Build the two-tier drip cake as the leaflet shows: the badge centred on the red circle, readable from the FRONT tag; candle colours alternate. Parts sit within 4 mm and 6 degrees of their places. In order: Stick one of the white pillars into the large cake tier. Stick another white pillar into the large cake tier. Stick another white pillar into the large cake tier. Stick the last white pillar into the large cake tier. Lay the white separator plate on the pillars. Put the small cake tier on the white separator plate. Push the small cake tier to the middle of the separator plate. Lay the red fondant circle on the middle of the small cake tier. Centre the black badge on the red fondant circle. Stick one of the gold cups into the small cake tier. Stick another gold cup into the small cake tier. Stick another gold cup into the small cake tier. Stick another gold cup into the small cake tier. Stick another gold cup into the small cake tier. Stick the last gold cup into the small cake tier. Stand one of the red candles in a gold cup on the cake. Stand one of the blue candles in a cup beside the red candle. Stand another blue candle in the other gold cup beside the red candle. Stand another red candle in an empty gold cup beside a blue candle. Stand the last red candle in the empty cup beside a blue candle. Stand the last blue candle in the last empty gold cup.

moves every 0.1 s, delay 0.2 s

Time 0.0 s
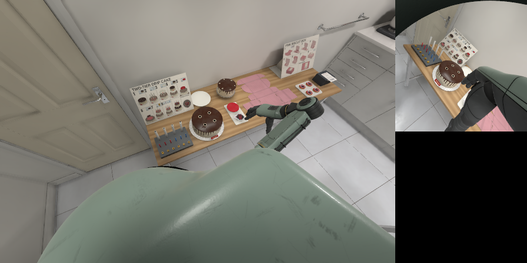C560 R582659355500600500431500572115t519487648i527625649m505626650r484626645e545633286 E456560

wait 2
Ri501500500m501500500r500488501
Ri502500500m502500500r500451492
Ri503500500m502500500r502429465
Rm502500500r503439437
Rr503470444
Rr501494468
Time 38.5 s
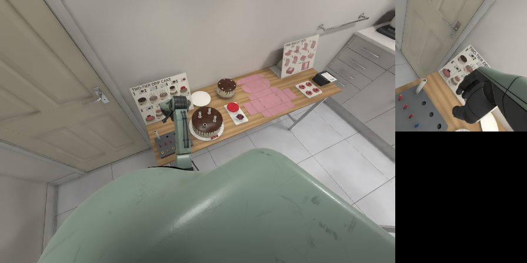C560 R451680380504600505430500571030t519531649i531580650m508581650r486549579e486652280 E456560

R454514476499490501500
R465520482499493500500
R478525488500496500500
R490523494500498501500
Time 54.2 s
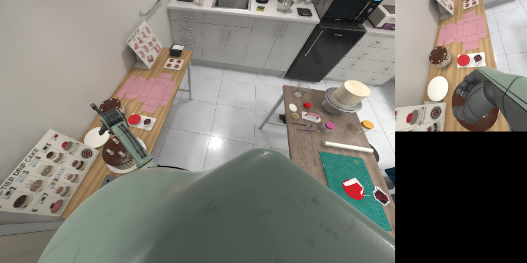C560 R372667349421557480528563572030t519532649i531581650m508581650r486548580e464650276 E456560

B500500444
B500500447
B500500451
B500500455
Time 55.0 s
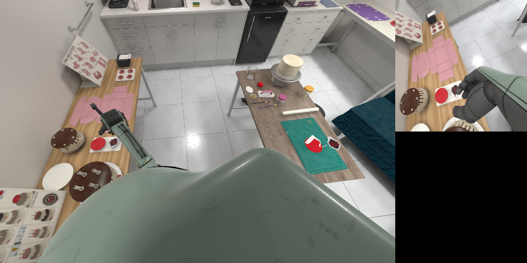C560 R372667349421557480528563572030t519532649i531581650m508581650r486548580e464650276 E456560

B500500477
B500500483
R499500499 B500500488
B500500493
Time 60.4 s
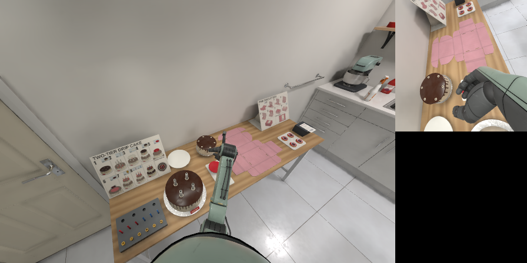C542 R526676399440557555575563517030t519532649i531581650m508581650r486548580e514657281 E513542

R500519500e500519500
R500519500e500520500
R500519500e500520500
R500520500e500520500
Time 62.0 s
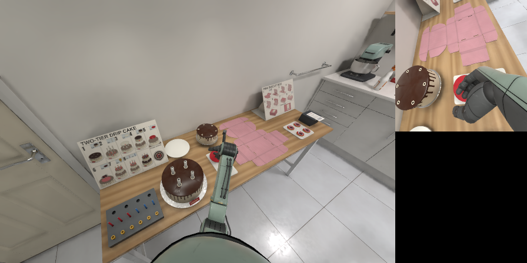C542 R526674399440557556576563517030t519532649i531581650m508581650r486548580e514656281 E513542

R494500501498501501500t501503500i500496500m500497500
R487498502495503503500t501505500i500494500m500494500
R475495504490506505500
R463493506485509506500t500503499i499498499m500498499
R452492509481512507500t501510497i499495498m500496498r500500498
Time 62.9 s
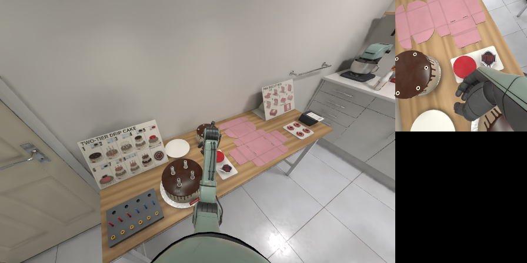C542 R500670403442566549564573477014t520541648i530573649m508574649r487548579e505645302 E513542

R472524510493504502500
R484523508497501501500
R493515505
R498507502
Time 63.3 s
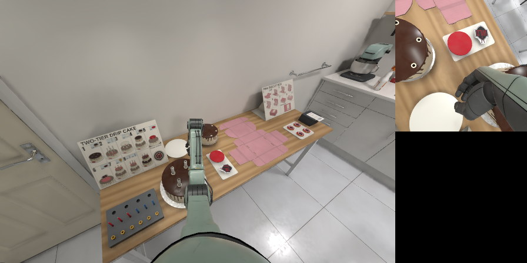C542 R483678407444571543556570457015t520540648i531574650m508574650r487548579e499638310 E513542

R500502500t500499500
hold
hold
R500503501499500499500
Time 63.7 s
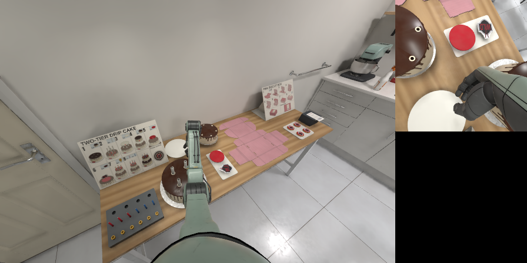C542 R482681408444571543556571457017t519538649i531574650m508575650r487548580e499638310 E513542

R500506501498500497500
R499511501496500494500
R499515502494500491500
R499514502494500492500
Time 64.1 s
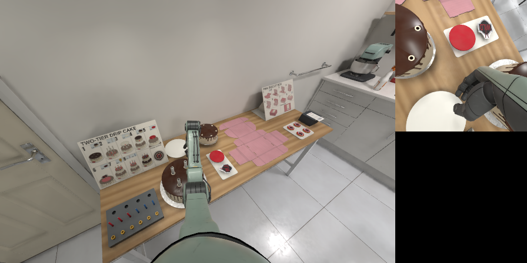C542 R482683409446574541558568455018t519537649i531574650m508575650r487548580e497636312 E513542

R498511501495500494500
R499510501497501496500
R498508502499501498500
R494506503499500499500
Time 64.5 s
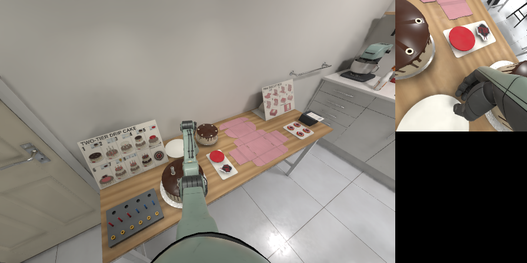C542 R482689409454582535565557450018t519537649i531574650m508575650r487548580e494631316 E513542

R491502506
R488499509
R487500510
R488499510
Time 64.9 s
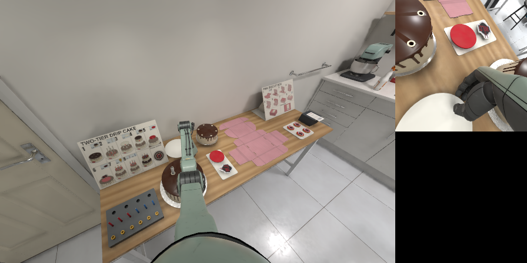C542 R479692411456583534566556449018t519537649i531574650m508575650r487548580e492627319 E513542

R491499507
R495500504
R498500501
hold
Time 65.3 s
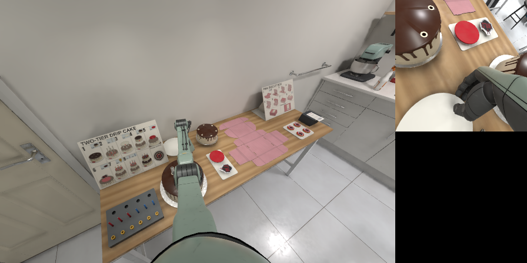C542 R474691415456583534566556449018t519537649i531574650m508575650r487548580e490621323 E513542

hold
hold
R499500501
R498500502
R497500503
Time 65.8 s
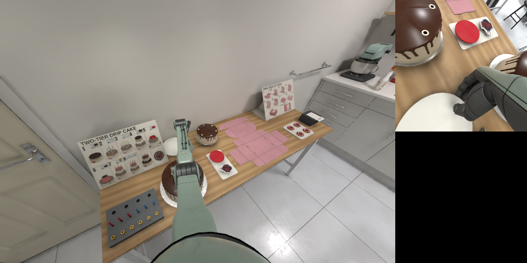C542 R474691415456583534566556449018t519537649i531574650m508575650r487548580e490621323 E513542

R496500503
R495499504
R495499504
R496500503
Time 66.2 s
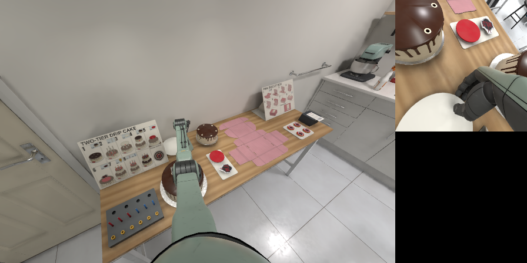C542 R472692416456583534566556449018t519537649i531574650m508575650r487548580e488618325 E513542

R496500503
R495499504
R495500504i500500499
R500500500500500500500m501498499
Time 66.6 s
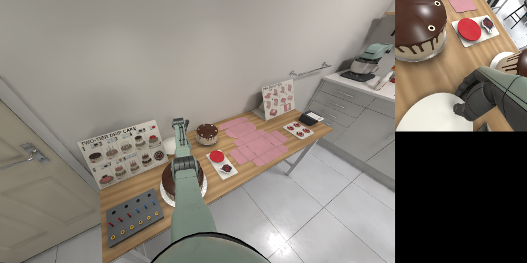C542 R471691418456583534566556449019t519537649i531575651m508576650r487548580e487615327 E513542

Ri500498499
Rm500497498
hold
Rm500497499
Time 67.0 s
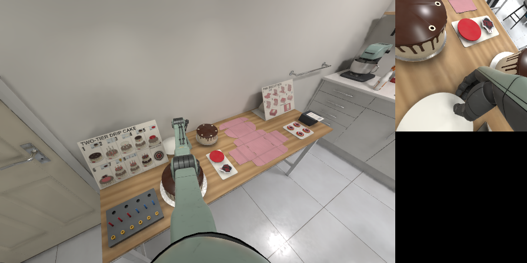C542 R471692418456583533566555449019t519538649i531575650m509576650r487548580e487615327 E513542

hold
Ri500499500
R498500501501500500500
R497499502502500501500
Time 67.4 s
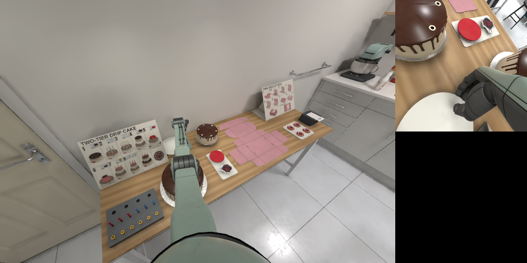C542 R471691418456583533566555449018t519538649i531575650m509575650r487548580e487615327 E513542

R498498502504500503500m499497500
R499497501506500507500i500498500
R500495500508500510500m499495499
R501494500509499512500i499496499
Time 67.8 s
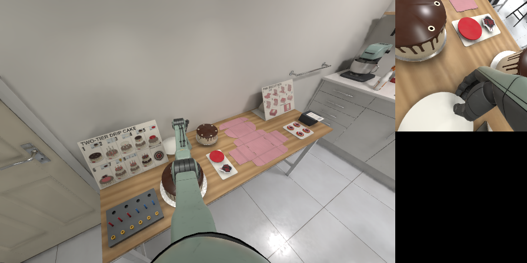C542 R470691418452579538563561451020t519538649i531577650m508577651r487548580e489621323 E513542

R501493500511499514500
R501493500512500516500i499496499m500494499
R500493501513500516500m500495499
R499493502513500516500
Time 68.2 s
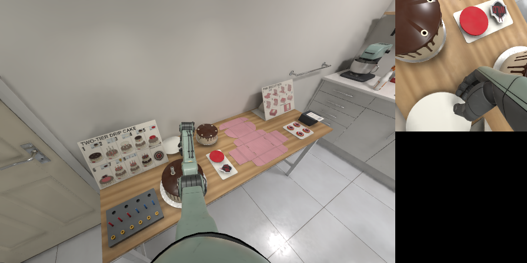C542 R471687417438562548549578462018t519538649i530574650m508575650r487548580e496635313 E513542

R500495500511500514500i500501500
R502495499509500512500i501502500
R500497500506499507500m500502500
R496501503502500503500m501503500
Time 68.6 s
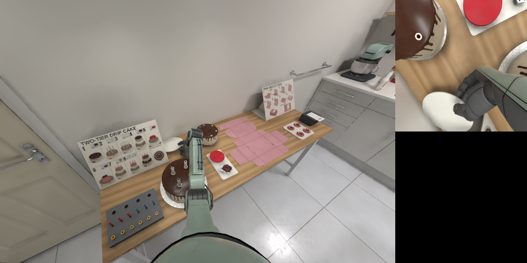C542 R470683418428540556532592476016t519538649i530573650m508571649r487548580e501643304 E513542

R493502505
R493502505m501502500
R495502503m500501500
R497501502
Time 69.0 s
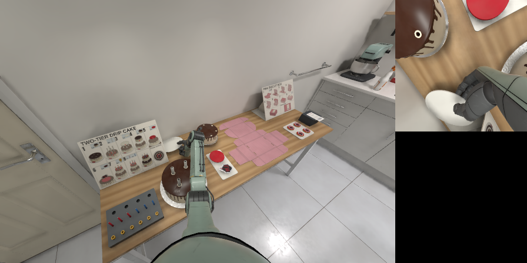C542 R468684419427537557529593478018t519538649i531575650m509575649r487548580e501643304 E513542

hold
R499500501
hold
hold
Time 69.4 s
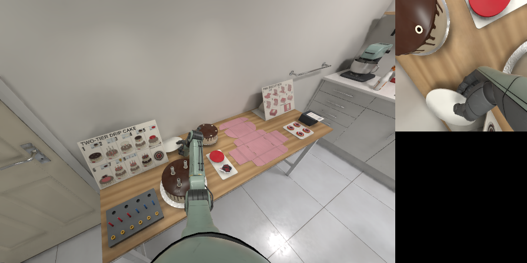C542 R467684420427537557529593478018t519538649i531575650m509575650r487548580e500642305 E513542

Ri499501500
Rt500504500m500496500
Rt500505500
Rm499500500
Rt500504500i501501500m500502500
Rt500504500
